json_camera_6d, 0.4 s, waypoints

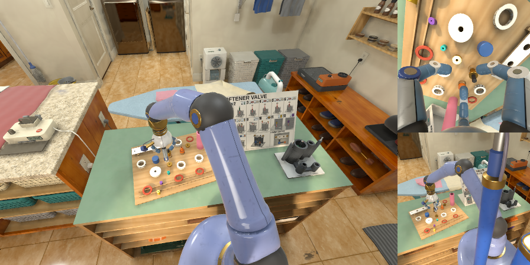R -159 101 822, 1 70 71, -28 -68 68, 50, tips 0 -33 134, 29 17 134, -29 17 134. Base. Camera 750, 0 -69 -72
{"arm": {"position": [-0.159, 0.101, 0.822], "rotation": [-0.961, 0.201, -0.189, -0.276, -0.680, 0.679], "gripper": 0.050, "thumb": [0.000, -0.033, 0.134], "index": [0.029, 0.017, 0.134], "middle": [-0.029, 0.017, 0.134]}, "base": [0.000, 0.000, 0.000]}

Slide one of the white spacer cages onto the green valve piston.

{"arm": {"position": [-0.282, 0.133, 0.849], "rotation": [-0.955, 0.216, -0.204, -0.297, -0.684, 0.666], "gripper": 0.050, "thumb": [0.000, -0.033, 0.134], "index": [0.028, 0.017, 0.134], "middle": [-0.030, 0.017, 0.134]}, "base": [0.000, 0.000, 0.000]}
